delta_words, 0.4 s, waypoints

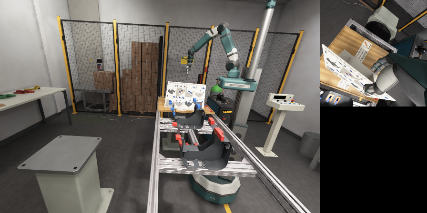R 312 152 1527, -14 79 -59, 21 61 76, 45, tips 15 17 124, 21 77 125, 4 77 125. Base. Camera 517, 2 34 94, 100 -5 0

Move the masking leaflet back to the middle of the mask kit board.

done
